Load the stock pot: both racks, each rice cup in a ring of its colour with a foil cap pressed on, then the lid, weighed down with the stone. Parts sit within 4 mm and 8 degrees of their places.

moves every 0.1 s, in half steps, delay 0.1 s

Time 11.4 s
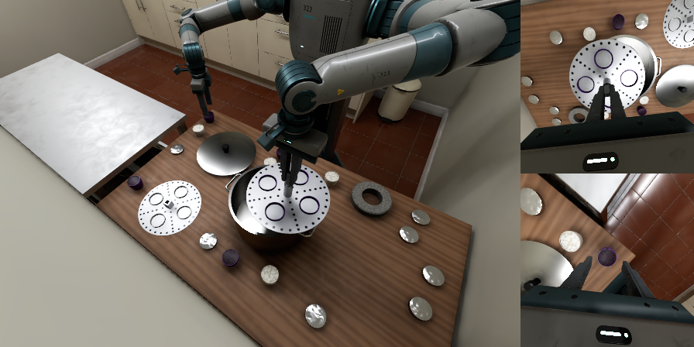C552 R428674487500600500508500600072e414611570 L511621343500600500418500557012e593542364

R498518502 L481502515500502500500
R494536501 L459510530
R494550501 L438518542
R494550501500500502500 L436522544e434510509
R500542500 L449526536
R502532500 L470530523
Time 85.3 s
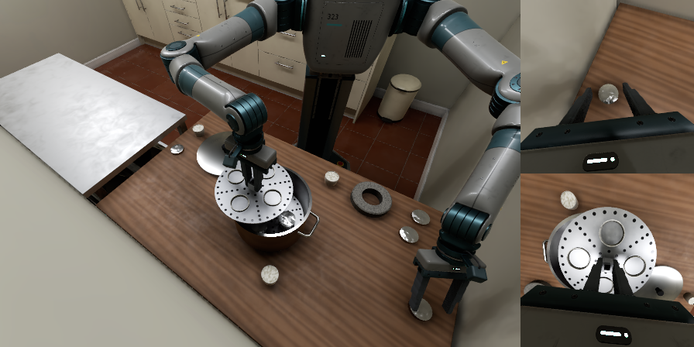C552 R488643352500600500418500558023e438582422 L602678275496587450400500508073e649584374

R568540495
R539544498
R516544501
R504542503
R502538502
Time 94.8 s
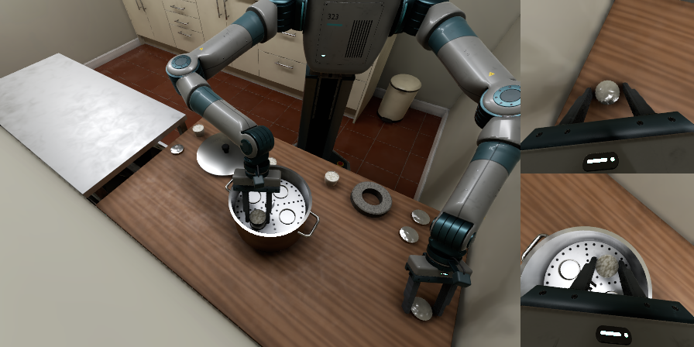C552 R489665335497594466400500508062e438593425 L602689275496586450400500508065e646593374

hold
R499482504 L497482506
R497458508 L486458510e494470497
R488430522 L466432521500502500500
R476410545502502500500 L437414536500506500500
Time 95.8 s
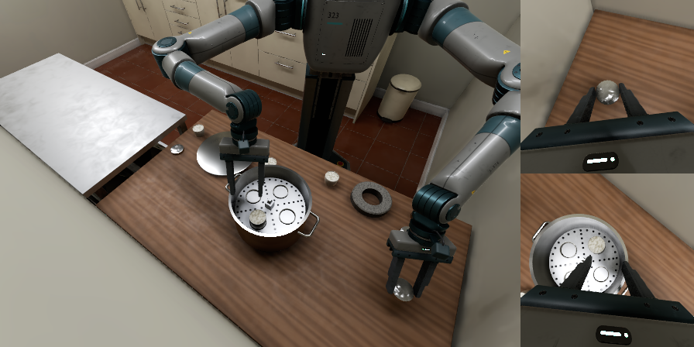C552 R480648352496595469401500511072e428584435 L582670285492586450401500516056e644577373

R430504628511506498500 L375446566502518500500
R430512628511508498500 L375450566500518500500e438468498
R430516628512508498500 L375452566500518500500e433470499
R432518627512508498500 L375452568500518500500e429472500
R432518627512508498500 L375452568500518500500e431478503
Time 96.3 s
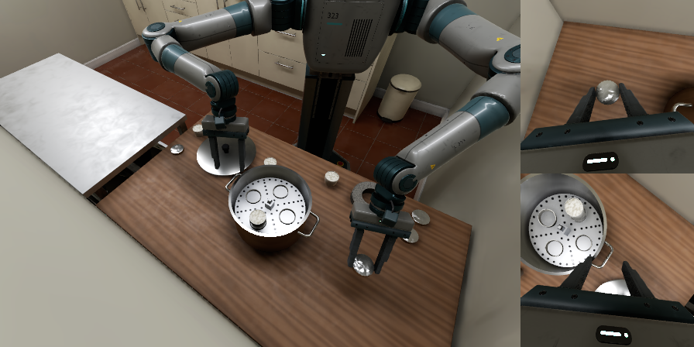C552 R465649377496597475401500516072e414583458 L556660299486586452404500528056e634568373

R432518627512508500500 L375452568500518500500e428476506
R432516627512508500500 L375452566500518500500e422480507
R432516627512508498500 L375452566502520502500e419480509
R432516627511508498500 L375452568502520502500e417484510
R432516627511508498500 L375454568500518502500e415486514
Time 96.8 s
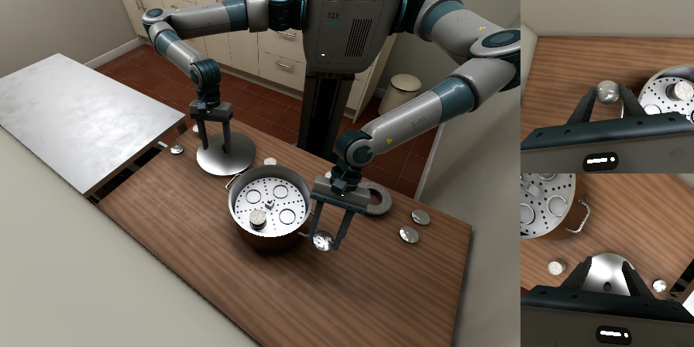C552 R452653400496598482402500521072e407581483 L533652311481586454408500539056e620563374

R432516629512508498500 L375454568500518500500e412484520
R432516627512508498500 L373456568500516500500
R432518627511508498500 L373462568500516500500
R433518625511508498500 L375476568500516502500
R433522625511508498500 L384494564500514502500e404520529
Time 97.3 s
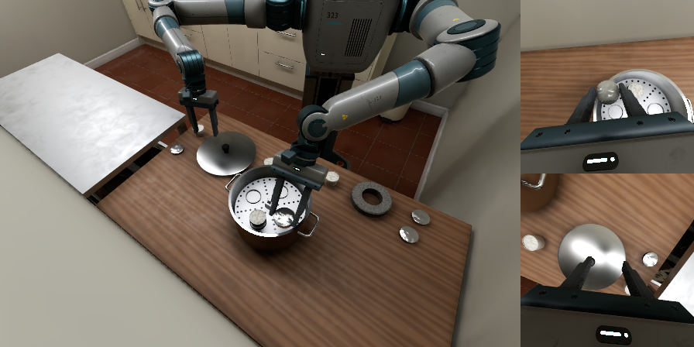C552 R437657429498600490404500527072e407578511 L504642327475587457414500551056e602559378

R435526623511508498500 L406514553500512502500e413526526
R435534623511508498500 L435532538
R440542614509506497500e528482590 L464536522500506502500
R446552603508506499500e525484571
R458558580506504499500e517492545 L495510503500502500500
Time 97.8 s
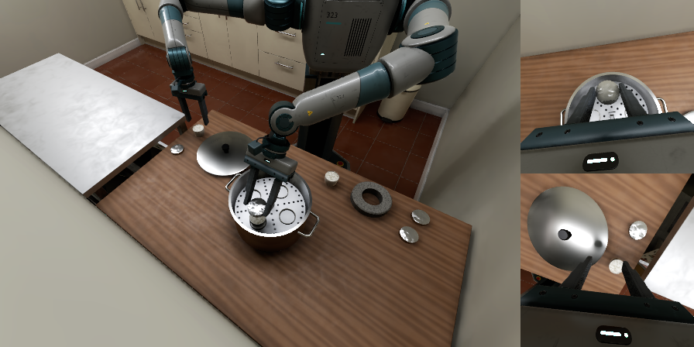C552 R424663451500600497405501531072e412572534 L488646335472587459417500556056e588563383

R472560556e508496515 L502502502
R485548532504502501500e500502502
hold
hold
hold
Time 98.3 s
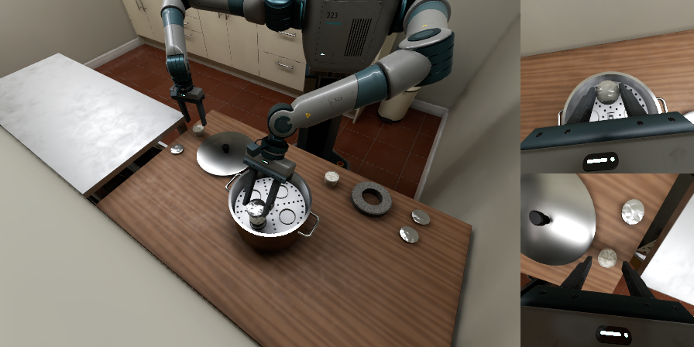C552 R418674462500600500406500533072e414571540 L487648336472587459418500557056e587564383

R504498503
hold
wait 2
L504498501
L504498499
hold
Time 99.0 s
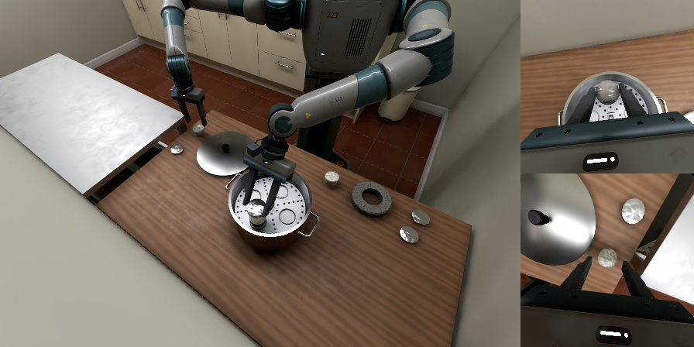C552 R418674463500600500406500534072e414572540 L488648336472587459418500557056e587564383

hold
hold
R500518502 L504522503
R500536502 L504546503
R500550502 L501564504
R502550502 L502564502
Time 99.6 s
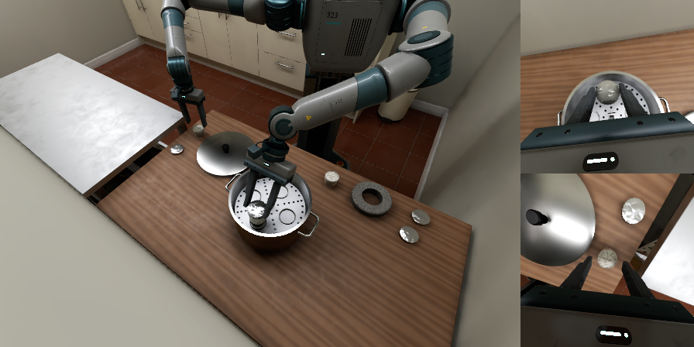C552 R418677463500600500406500534072e414572539 L488650335472587459418500557056e587567383

R502542500 L502550502
R502530502 L504538503
R504516503498500500500 L504520503
hold
hold
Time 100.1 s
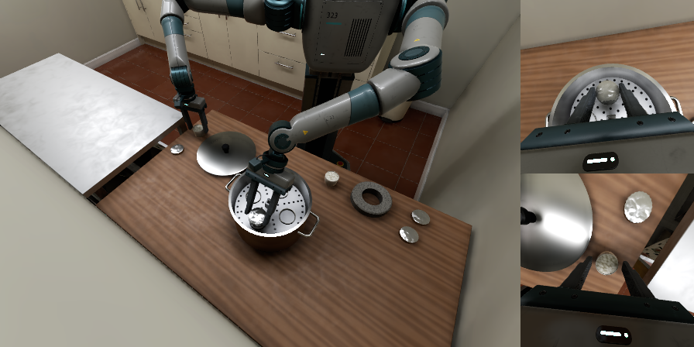C552 R418685463500600500406500534072e412573535 L488661335472587459418500557056e586574383

R502498500500500500477 L502498502498500500507
hold
hold
hold
R502498502 L502494502
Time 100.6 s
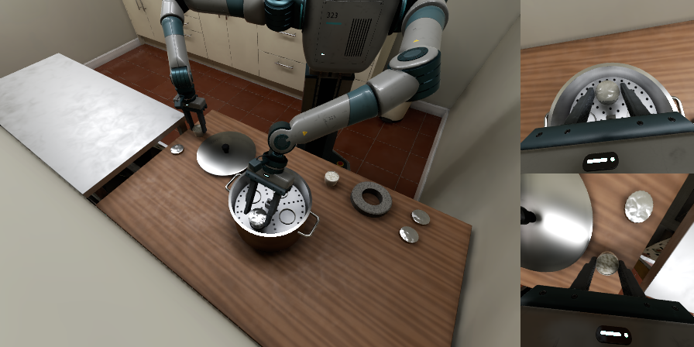C552 R418686463500600500406500534051e412573535 L488662335472587459418500557063e585574383

L500482500e493490505
L500468498e495484503
L500466498e497482504
L502474500e498492502
L502486500e497496504
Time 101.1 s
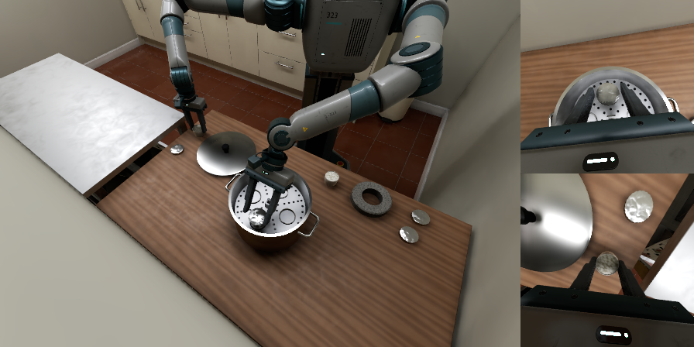C552 R418686463500600500406500534051e412573535 L487658335472586458418501557063e585571383

hold
hold
L502498502500500500473
hold
hold
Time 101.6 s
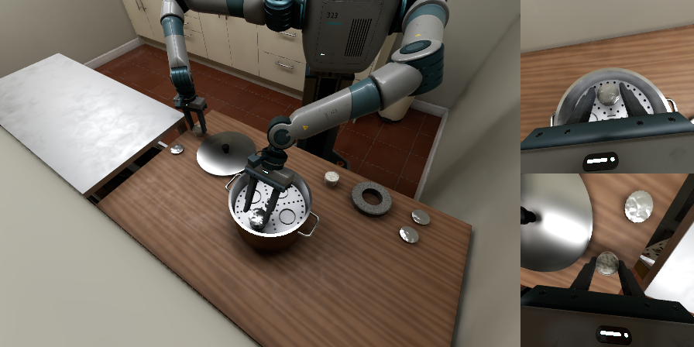C552 R418686463500600500406500534051e412573535 L487657335472586458418501557042e585570383

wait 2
L504500503
L504506503
L504514503
L502522502
L502526502
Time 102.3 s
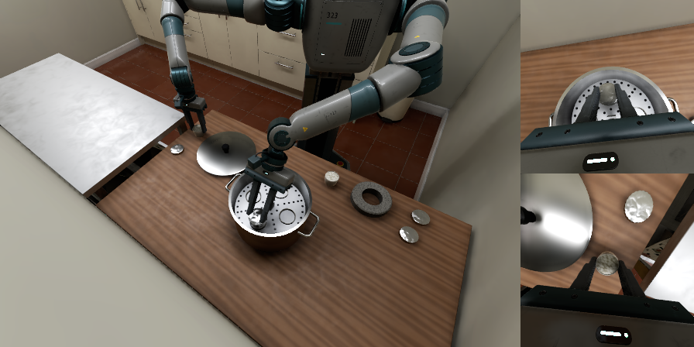C552 R418686463500600500406500534051e412573535 L488658335472587459418500557036e585571383

L502526502
L504528503
L504526503502500500500
hold
R500498498
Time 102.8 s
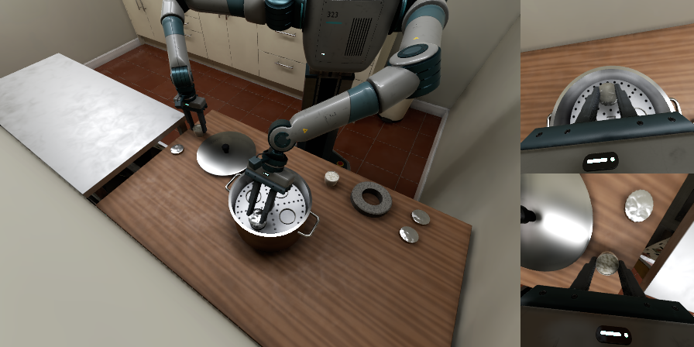C552 R418686463500600500406500534051e412573534 L487659335471586458418500557036e585573383

hold
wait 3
R501498496
hold
hold
hold
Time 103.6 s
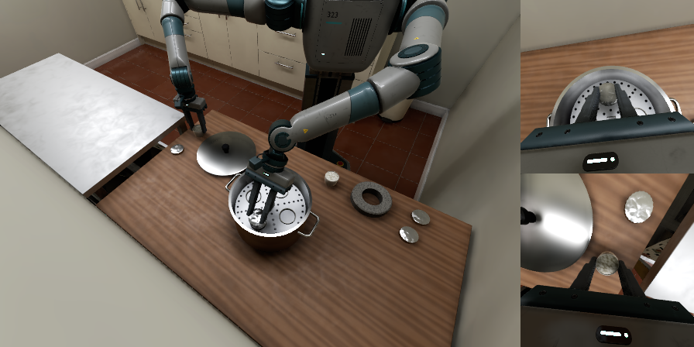C552 R418686462500600500406500534051e412573534 L487659335471586458418500557036e585573383

hold
R508470491 L511486510
R516444478 L523454518504498499500e519458493
R535420451500496500500 L549434537507490497500e536430490
R552412430500490500500 L575426551509480495500e546418490
R568416410500486500500 L600446571513472492500e550424490
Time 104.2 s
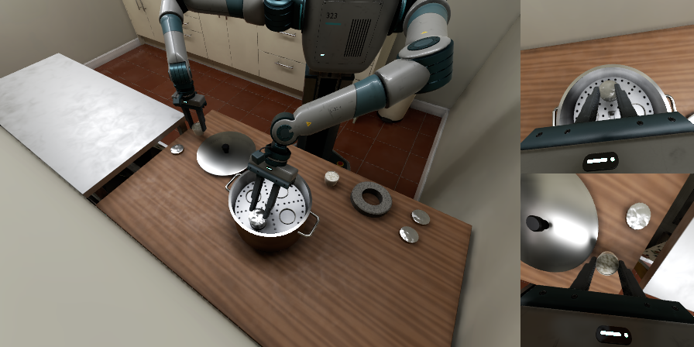C552 R421677457500600500406500533051e412573535 L491653337473587459416500555036e588568382

R574426397500484500500 L611466577516466490536
R578438387500484500500 L616482582520460491500
R581446382500482500500 L616492582522458491500
R583452382500482500500 L614498582522456491500e554466493
R585454382500480500500 L612500582521456493500e550470494
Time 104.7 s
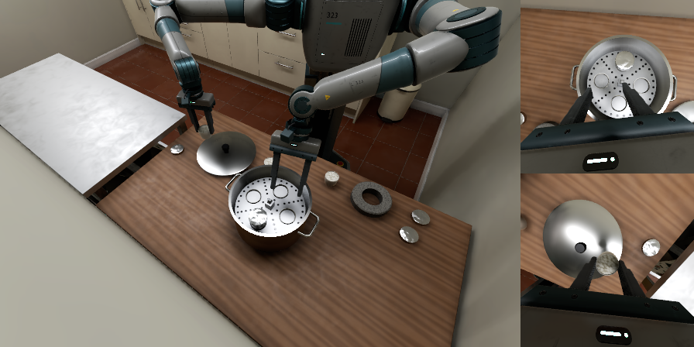C552 R435664435500600500402500522051e407577516 L513648353487592464405499532072e600554380

R583456382498480500500 L610502583521456493500e554478493
R583456382498480500500 L608504583523458496500e558484491
R583456382498480500500e518504347 L606508581523458498500e562492490
R585454382500480500500 L604514580524458500500e564498490
R585454382500480500500 L604524580524456500500
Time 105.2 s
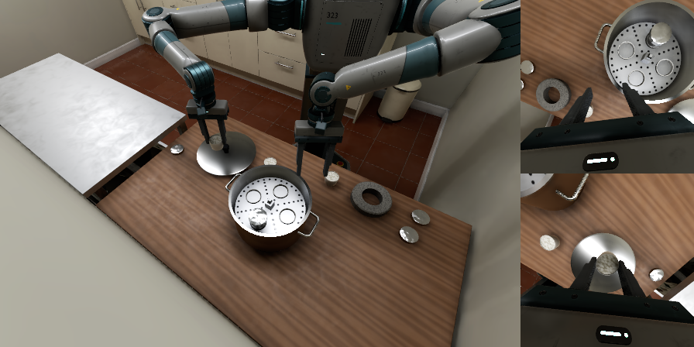C552 R452655411500600500400500508051e407581486 L535649368499597476400499503072e612549378

R585454382500480500500 L602536580524456502500
R583456382498480500500 L599554577522456502500
R583456382498480500500 L589572572522458504500
R583458382498482502500 L573586561520462503500
R583462382498484502500 L553594545517466505500e541570487
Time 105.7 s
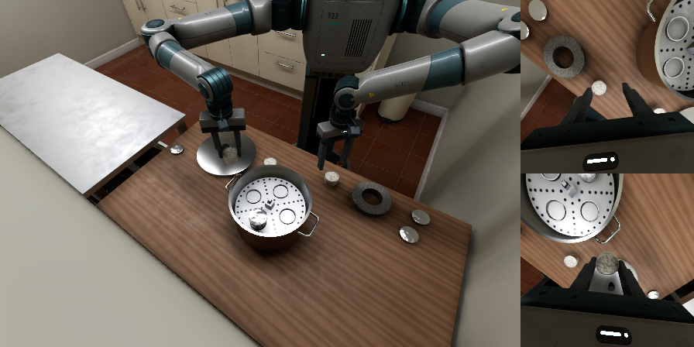C552 R468646386501600500400501494051e415580456 L554659383502600491404500472072e627553375

R582470386498484502500 L534586530513474504500
R575478393498486500500e577486389 L517572517510480504500
R563494413498488500500 L507546509
R547506437498492500500
R528510464
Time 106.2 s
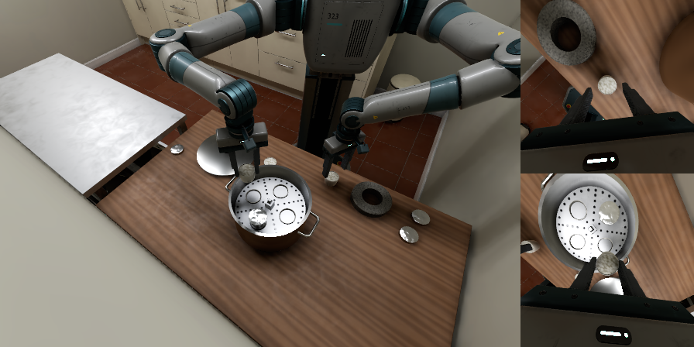C552 R481642365500600500401500484051e429578432 L560673388500600500409500458072e633565373

hold
hold
L502498502
hold
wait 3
R503498505
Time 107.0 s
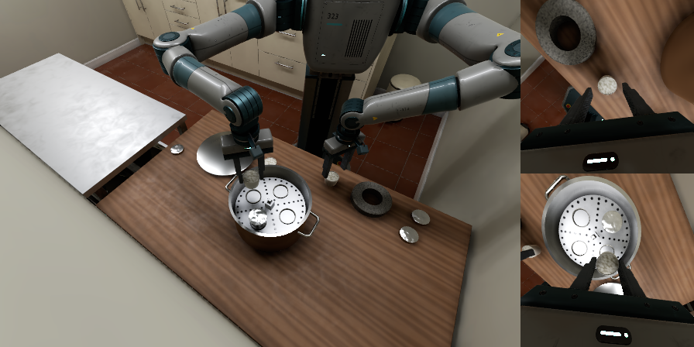C552 R485644360500600500402500482051e433578428 L560674388500600500410500457072e633566373

hold
hold
hold
R502524502 L504518503
R502550502 L503538505
R502576502 L503552505
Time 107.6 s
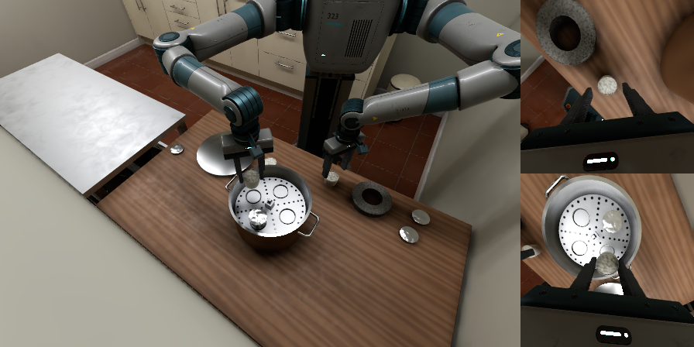C552 R485644360500600499402500482051e433579428 L560675388500600500410500457072e633566373

R502582502 L502552502
R502578502 L502542500
R504566503 L504532503
R504550503
R504536503
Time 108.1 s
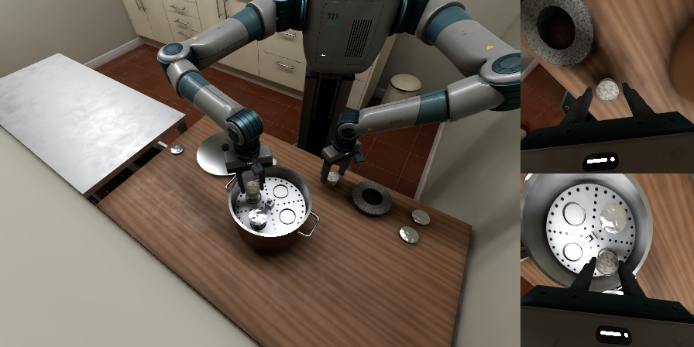C552 R484660361500600500402500482051e433587429 L560684388500600500410500457072e631574373

L502502502
hold
R502500500
R502500500500500500512 L502498502500500500478
hold
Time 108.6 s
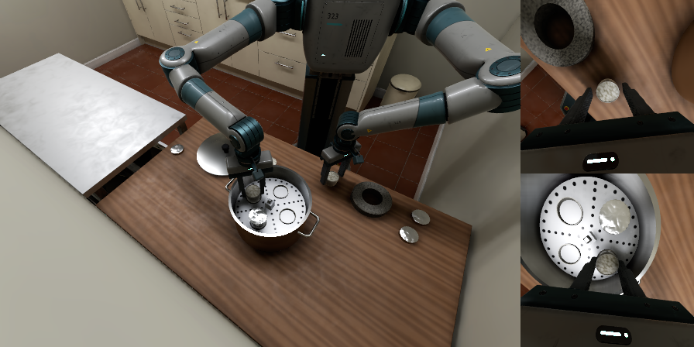C552 R485665361500600500402500482051e433589429 L560686388500600500410500457072e631575373

hold
hold
hold
hold
R504492503 L502494502
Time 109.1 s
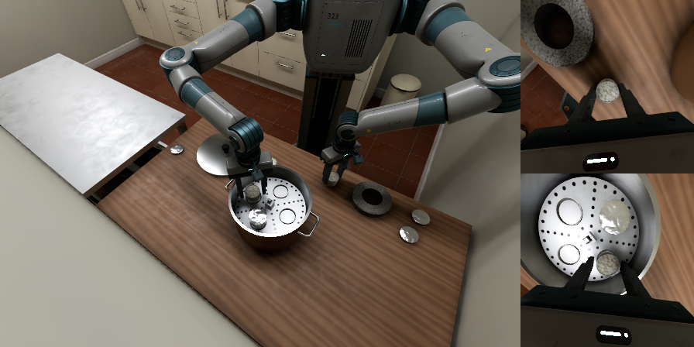C552 R485666360500600500402500482063e433589429 L560686388500600500410500457052e631575373

R503470505 L500470500
R505442509 L498438498e510454502
R509410522 L493402493e512430504
R513392541500504500500 L486378486e509416508
R525402571500508500500 L474366473e502416511
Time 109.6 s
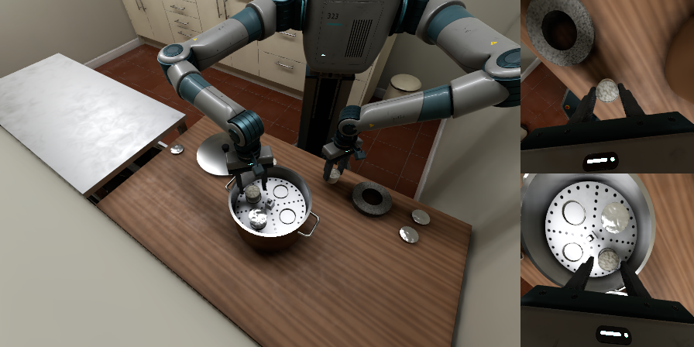C552 R485659361500600500402500482063e433586429 L560678388500600500410500457052e632569373

R532430599502512500509 L464366462e490422512
R541470618502514500500 L448378447e476434512
R541504629502516500500 L434392434
R543532631502518500500 L422412420
R542552627502518500500 L414430411
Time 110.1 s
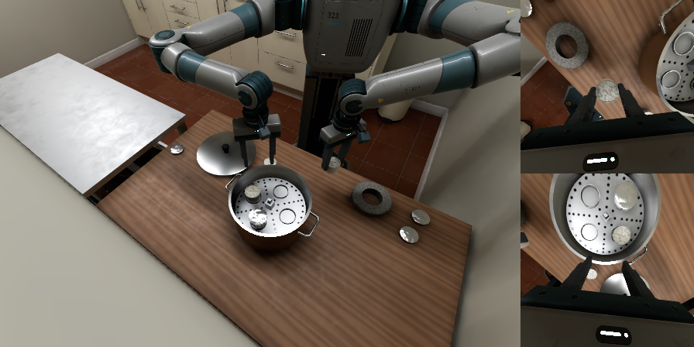C552 R491646380500600499401500490072e427580436 L551653379501600500410500457052e630553375

R541570618502518498500 L406448405
R539584608502518498500e491544519 L403462401
R530594588502516498500e495554517 L401474398
R523598567502514500500e500556510 L401480398
R515588543502510500500 L405488403
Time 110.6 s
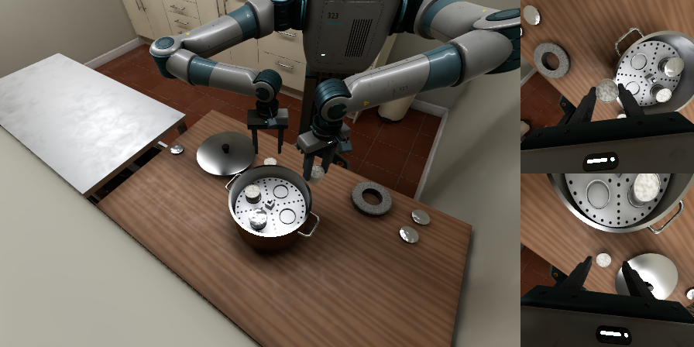C552 R499660403500600499400500503072e424588441 L532642360501600501410501457052e612554377

R510572524500508500500 L414498411498500502500
R506546511 L431512428
L452522447
L475520469
L490512486
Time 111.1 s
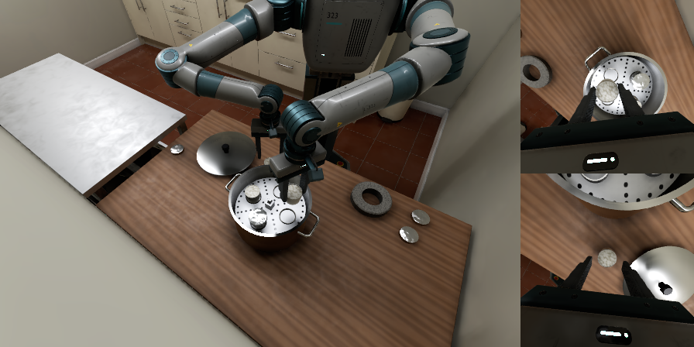C552 R501674408500600500400500508072e425596442 L514642343500600501410501457052e590564382

hold
hold
hold
hold
R502518502 L504524501
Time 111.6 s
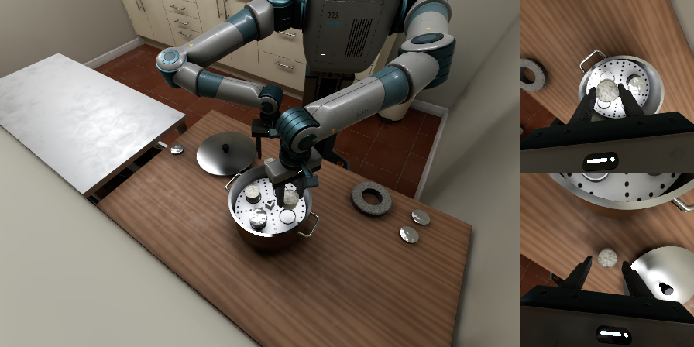C552 R501674408500600500400500508072e425596442 L513644341500600500410500457052e587566383

R500538502 L504552501e489536502
R502550502 L504576501e483548503
R500550500 L502582502
R502540500 L504576503
R502532502 L504564503
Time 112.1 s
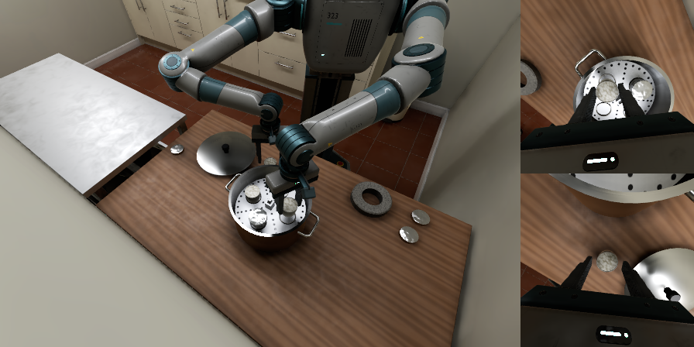C552 R501682408500600500400500508072e425600443 L513656340500600500410500457052e586572383

L504550503
R502508502 L503536505
L503522505
hold
hold
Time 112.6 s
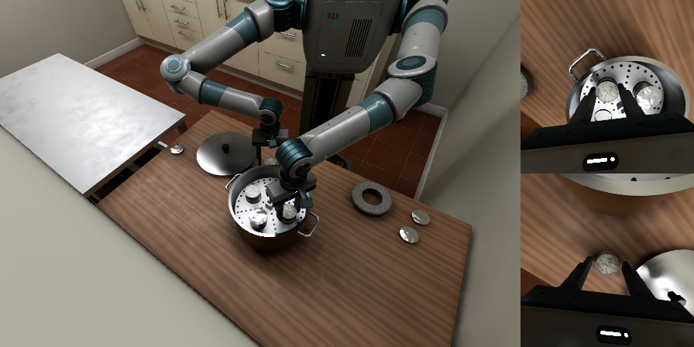C552 R501686408500600500400500508072e425602443 L513665341500600500410500457052e585579383

R502498502500500500477 L502500502500500500511
hold
hold
hold
L504492503
R504498501 L506470503
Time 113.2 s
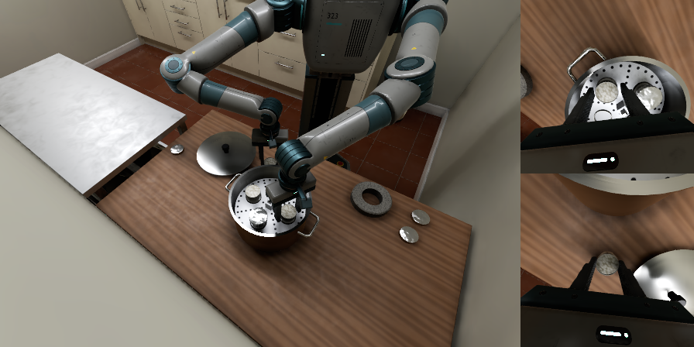C552 R501686408500600500400500508052e425602443 L513666341500600500410500457063e584579383

R504494501 L508440501
R504470501 L514406500e515440496
R502440500 L527382498500498500500
R502404498e491446492 L546372493498488500500
R503380494 L566376491496476497500
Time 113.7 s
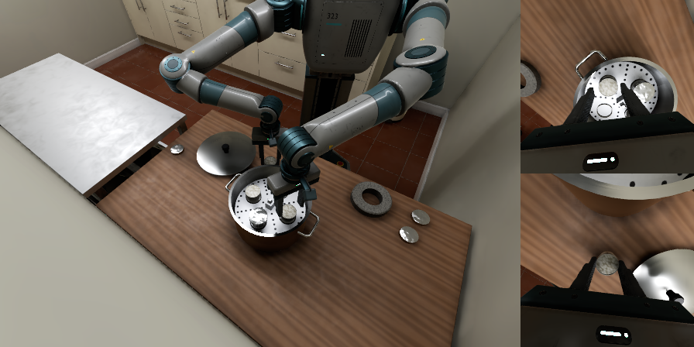C552 R501682408500600500400500508052e425601443 L514654340500600500410500457063e588570382

R507366485 L592394485492464497500
R508362475 L610418482493458495500
R511366459 L625448478493454495500e598444484
R514374441 L632474477493454493500
R518394418 L634496478493452493500
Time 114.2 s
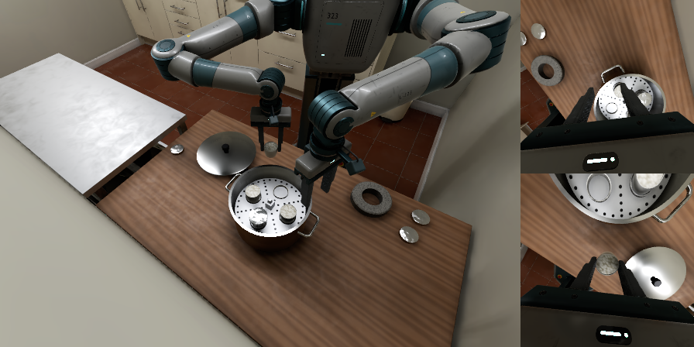C552 R501659405500600500400500508052e425587439 L529634337503600496420500440063e605554378

R523414398 L635508478493452491500
R526442383e554466434 L635518478495452491500e582492493
R527462373e560476431 L638524476495454491500e578496495
R525484374 L631530479495458491500e572502496
R523498384 L621534482497462491500e563510496
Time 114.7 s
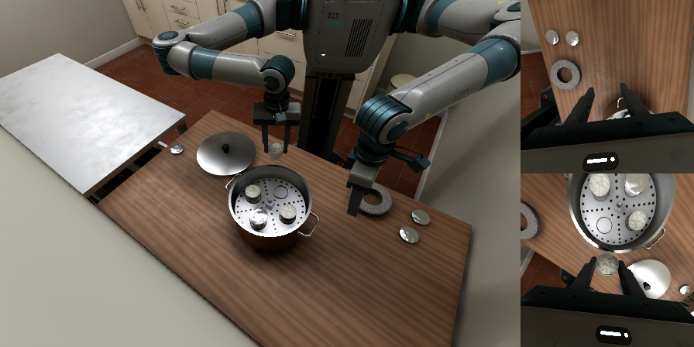C552 R505640383500600501400500508052e433577428 L559635331511599493447500415063e625549376

R519516410 L595538488497470493500
R515528436 L568538491499478496500
R508526465 L537528498499488496500
L516514501
R500504498
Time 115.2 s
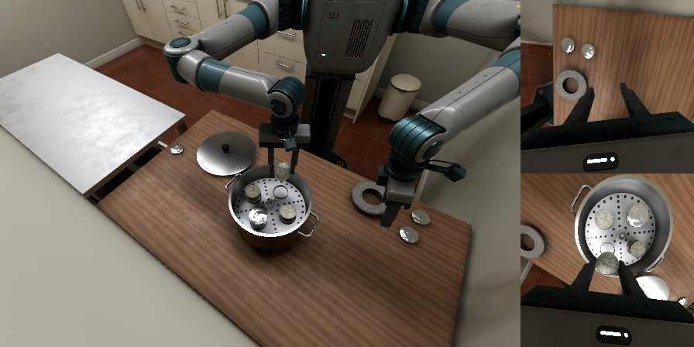C552 R509643365500600501400500508052e443578418 L577643327516599494465500406063e635551376

hold
hold
hold
R502524500 L522514504
R502552500 L544530505498500498500
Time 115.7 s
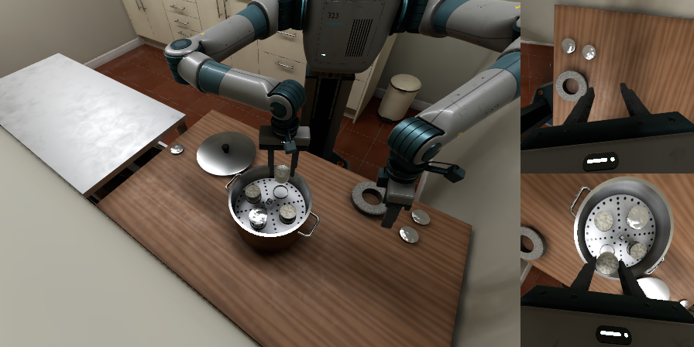C552 R509644365500600500400500508052e443579418 L577643328517598494466500406063e635551376

R502576502 L572552508497498493500
R502582500 L590564509495500491511
R502576500 L601574513496500487500e547528500
R502566502 L607580514496500487500e551534500
R502552502 L605582514496500487500e555554499
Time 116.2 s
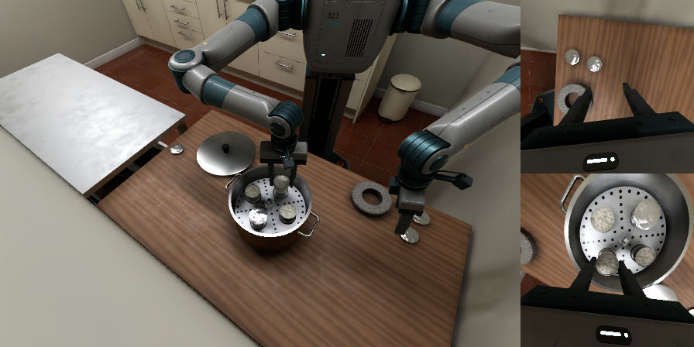C552 R509659364500600500400500508052e443586419 L593655329522597492466500406074e644555375

R500538502 L603584513496500487500e553562499
R502522502 L593582512496500487500e551570500
R502508502500500500511 L584578510496500489500e544572501
L561568508497500491500e532566501
R500500502 L542556505497500493500
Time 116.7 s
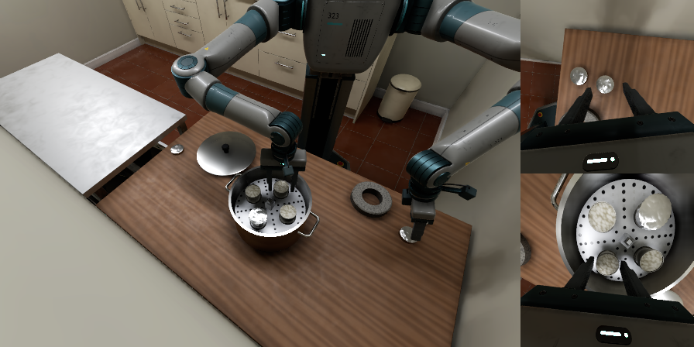C552 R509665364500600500400500508063e444591419 L612672330530595489466500406074e655566376

L524536504
hold
hold
hold
L500498502
hold
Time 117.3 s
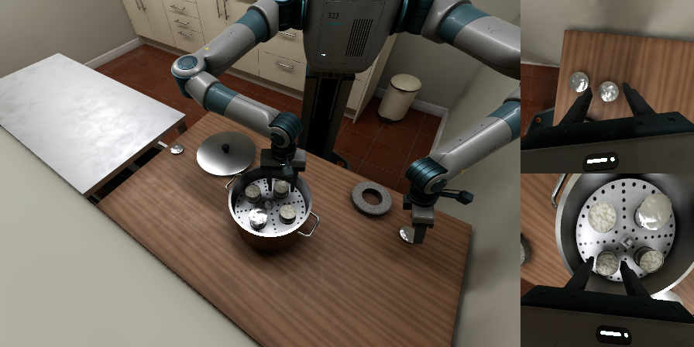C552 R509665364500600500400500508063e444591419 L616678331532594488466500406074e658572376

hold
hold
R500498502 L498498502
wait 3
R497470504 L500518502
R493438507 L500538502
R482402513500502500500 L500550502
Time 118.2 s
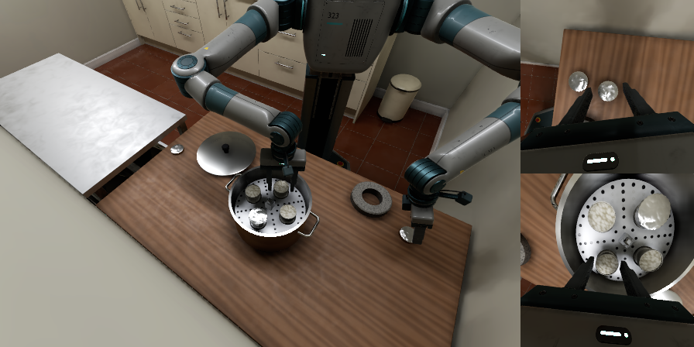C552 R508664364500600500400500508063e444590419 L616680330532594488466500406074e658572376

R465384525500506500500 L500550502
R438390540500514500500 L502540502
R413410557500524500500 L501530504
R393444569500532500500 L501518504
R384476578500536500511e414486603
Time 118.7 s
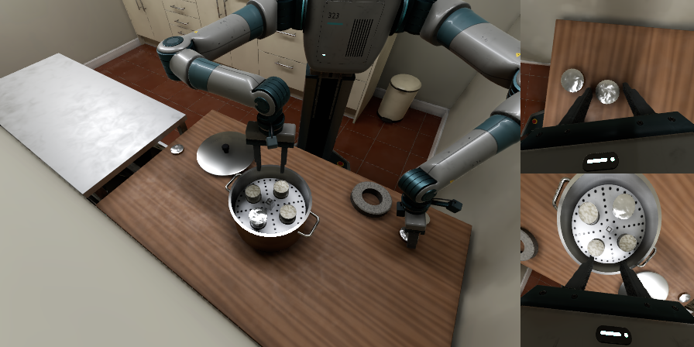C552 R498644371500600500401500517063e435580426 L616689331532594489466500406074e656579375

R379504579500538500500e416496612
R379522581502538500500
R379534579502540500500
R379538579502542500500
R380540577502544500500
